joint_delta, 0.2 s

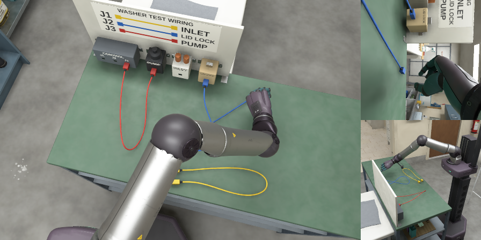R joints 18 70 -33 76 -49 -60 -2, 692 -331 85, 64 -44 -63, 68 71 20, 11, tips 15 28 124, 15 65 125, 7 44 74, -10 41 66, -21 40 59. Torso joints 807. Base. Camera 216 -147 987, 34 8 -94, 23 -97 0

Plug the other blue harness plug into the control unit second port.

R486513484488416449491501t501499500i500500500m500500500r500500500l500500499
